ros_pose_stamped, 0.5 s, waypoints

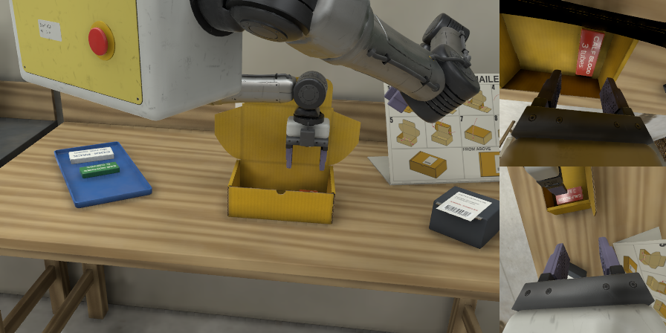R 629 -171 266, -26 43 -87, 86 52 0, 50. L 482 -32 123, 1 0 -100, 50 -87 0, 65. Base. Camera -497 -601 608, 73 55 -41, 61 -79 2
right_pose: {position: {x: 0.6292, y: -0.1715, z: 0.2661}, orientation: {x: -0.475, y: -0.841, z: -0.126, w: 0.226}}
right_gripper: {position: 0.0504}
left_pose: {position: {x: 0.4820, y: -0.0320, z: 0.1225}, orientation: {x: 0.966, y: 0.259, z: 0.003, w: 0.001}}
left_gripper: {position: 0.0652}
base: {forward: 0.0000, left: 0.0000, turn_left: 0.000}

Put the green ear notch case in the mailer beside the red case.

right_pose: {position: {x: 0.6289, y: -0.1708, z: 0.2657}, orientation: {x: -0.475, y: -0.841, z: -0.126, w: 0.226}}
left_pose: {position: {x: 0.3772, y: 0.1397, z: 0.1294}, orientation: {x: 0.996, y: 0.091, z: 0.002, w: -0.001}}
left_gripper: {position: 0.0685}
base: {forward: 0.0002, left: 0.0001, turn_left: 0.000}
